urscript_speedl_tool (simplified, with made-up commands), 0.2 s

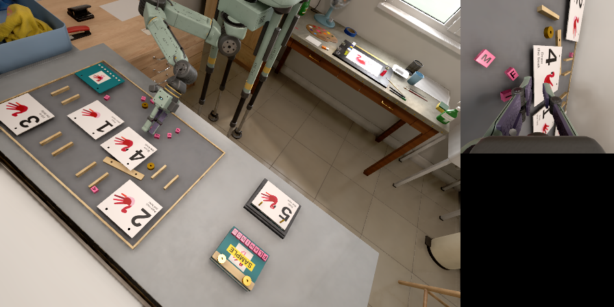R -128 713 556, -43 67 -60, -39 -74 -55, 20. Base. Camera 1554, 21 80 55, 97 -26 0

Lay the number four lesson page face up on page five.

speedl(in_tool([0.006, -0.002, 0.063, 0.00, 0.00, 0.00]), a=5)
rq_move(213)
set_base([0.000, 0.000, 0.00])
